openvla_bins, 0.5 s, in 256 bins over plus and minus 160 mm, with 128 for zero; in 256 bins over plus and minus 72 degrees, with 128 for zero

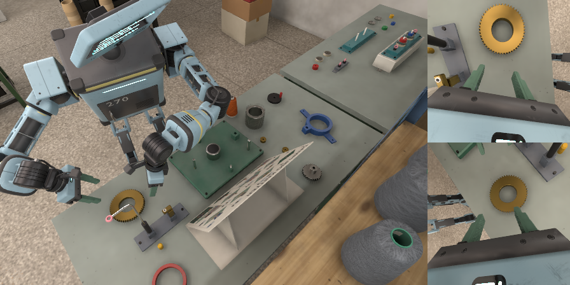R -405 166 890, 51 36 78, 29 78 -55, 65. L -224 152 926, -27 66 70, -28 -75 60, 60. Base. Camera 1750, -4 -62 -78

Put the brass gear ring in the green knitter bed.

127 168 156 118 118 148 139 112 157 143 129 136 133 140 128 128 128
